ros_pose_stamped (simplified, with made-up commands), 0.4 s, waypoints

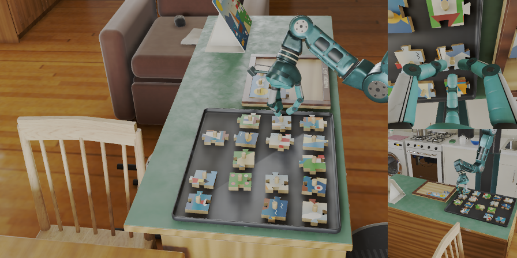R 421 -156 59, 0 0 -100, -73 -69 0, 22, tips 0 -19 152, 17 10 152, -17 10 152. Base. Camera 618 1096 879, 5 -82 -57, -100 0 -7
pose: {position: {x: 0.4213, y: -0.1557, z: 0.0586}, orientation: {x: 0.918, y: -0.396, z: 0.001, w: 0.001}}
gripper: {position: 0.0224}
thumb: {thumb_x: 0.0000, thumb_y: -0.0193, thumb_z: 0.1520}
index: {index_x: 0.0171, index_y: 0.0099, index_z: 0.1521}
middle: {middle_x: -0.0168, middle_y: 0.0097, middle_z: 0.1519}
base: {forward: 0.0000, left: 0.0000, turn_left: 0.000}

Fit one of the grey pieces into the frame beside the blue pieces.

pose: {position: {x: 0.4223, y: -0.1562, z: 0.0451}, orientation: {x: 0.918, y: -0.397, z: 0.001, w: 0.000}}
gripper: {position: 0.0221}
thumb: {thumb_x: 0.0000, thumb_y: -0.0189, thumb_z: 0.1520}
index: {index_x: 0.0163, index_y: 0.0092, index_z: 0.1521}
middle: {middle_x: -0.0158, middle_y: 0.0094, middle_z: 0.1519}
